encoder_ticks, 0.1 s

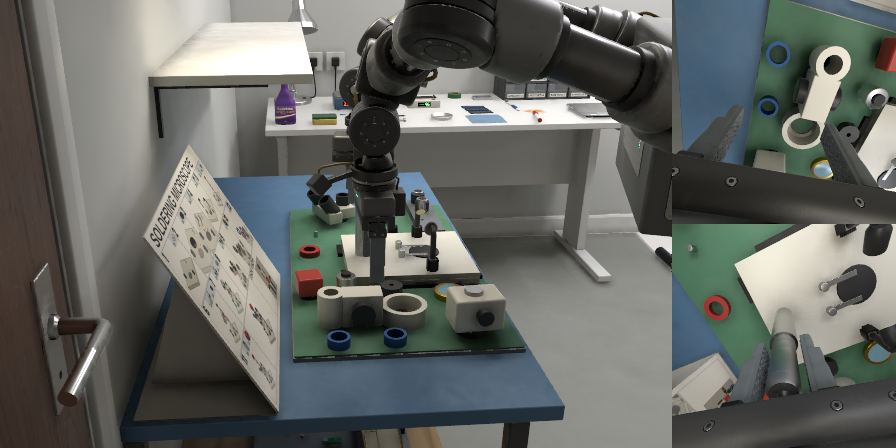R joints 114 -6 -128 75 -56 33 -106, 582 -25 930, 0 0 -100, -99 -16 0, 34. L joints 117 29 -126 110 -61 15 8, 505 234 922, 0 -1 -100, 34 -94 0, 81. Torso joints 678. Camera 304 1162 1360, 25 -89 -37, -96 -27 -1
3340,1983,593,2900,1409,2418,836,34,3378,2372,619,3298,1348,2220,2134,81,678

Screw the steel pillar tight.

3341,1983,593,2900,1409,2419,836,14,3378,2372,619,3298,1348,2220,2134,81,678
